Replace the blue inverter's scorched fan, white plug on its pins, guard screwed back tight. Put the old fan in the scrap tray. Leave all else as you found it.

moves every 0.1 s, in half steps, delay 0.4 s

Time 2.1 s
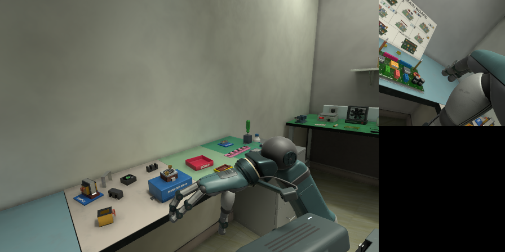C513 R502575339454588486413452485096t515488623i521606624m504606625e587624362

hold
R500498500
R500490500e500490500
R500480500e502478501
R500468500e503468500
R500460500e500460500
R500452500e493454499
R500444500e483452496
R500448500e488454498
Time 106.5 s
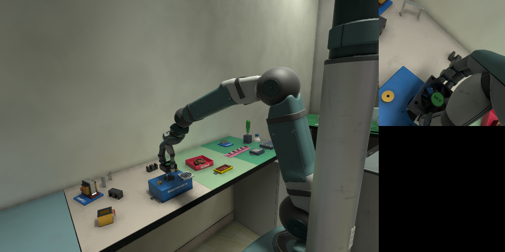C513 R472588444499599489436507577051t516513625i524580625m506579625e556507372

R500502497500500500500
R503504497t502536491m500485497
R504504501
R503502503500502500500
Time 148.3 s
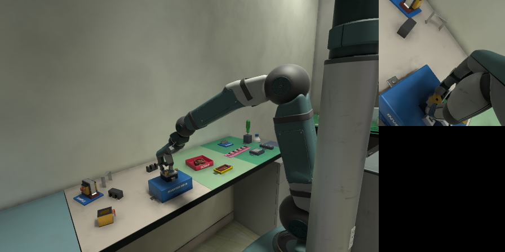C513 R471592436504600506417500556007t515531625i515562626m506543574e558506368

Rm500500497
Rt500517494m500500497
Ri501482493m500500497
R500500497m500500497
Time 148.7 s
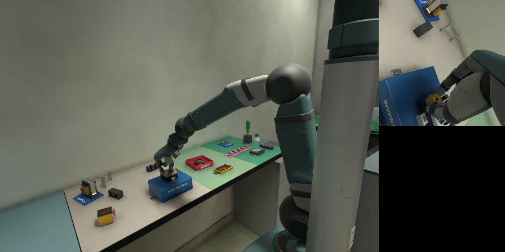C513 R471592436508597523406500535004t516533624i516561625m506544572e559506367

R498500499497502500500
R500498500492512504500m500500497
R500498503484522507500
R502498504478534511500
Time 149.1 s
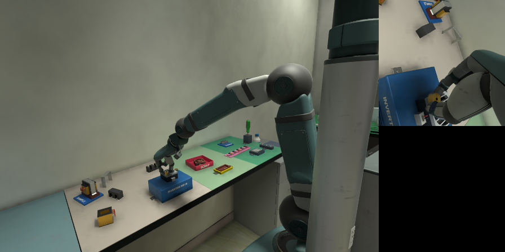C513 R471592436509597523406500534004t516533624i516560625m506544569e559506367

R503498505474540515500m500501497
R503498505475546518500
R505498507475548521500
R508500506476548522500t504516495i503484494
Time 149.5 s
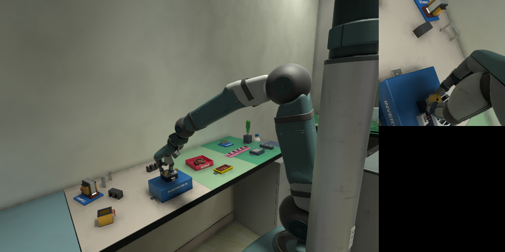C513 R471592436507599515410500544004t515533624i516560625m506544566e559506368

R508500506478544523500t504510497i502489496
R507500504482538522500t504507498i501492498
R506500502487530518500t505509498i501490497
R506500502493518512500t505512497i501489497
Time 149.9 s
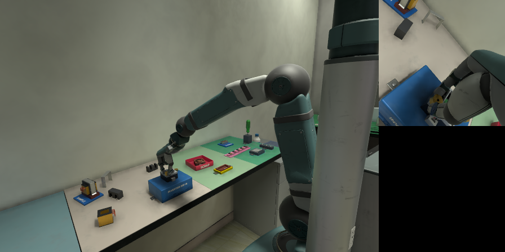C513 R471592436496600496429500570005t513533624i516560625m506545563e559506368

Rt506513496i502486495
Rt507515495i502485494
Rt507517495i502483494
Rt506514496i502487495
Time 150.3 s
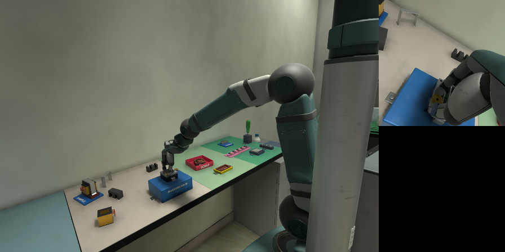C513 R471592436479597488449500586005t512533624i516560626m506545563e561506367

Rt502505499i501496499
Rt500499500i500501500
Rt500497500i499503500
Rt500495500i499505500
Rt502494500i499506500m500499505
Rt503496500m500499504
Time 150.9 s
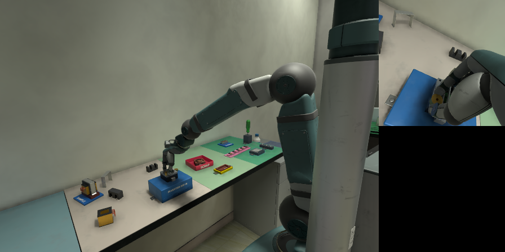C513 R472592436478597487450500587006t512532624i516561626m506545563e561506366

R500500500m500499508
hold
R500498500i500499500
R500494500i500499500m500500502
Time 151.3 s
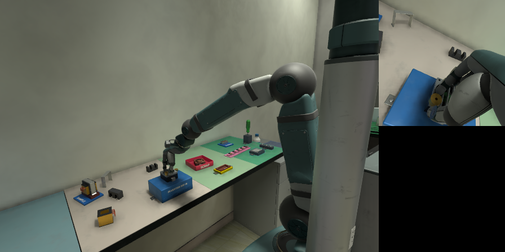C513 R472592436478597487450500587014t513527624i515567626m506544566e561506366

R500490500m500500502
R500488500m500500502
R500484500m500500502
R500482503
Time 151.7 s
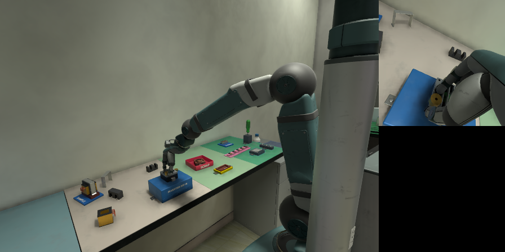C513 R472592436478597487450500587014t514526624i515568626m506543571e561506366

R504480514503496497500
R510480529506494492500
R516484550509490486500
R519490565513486482500
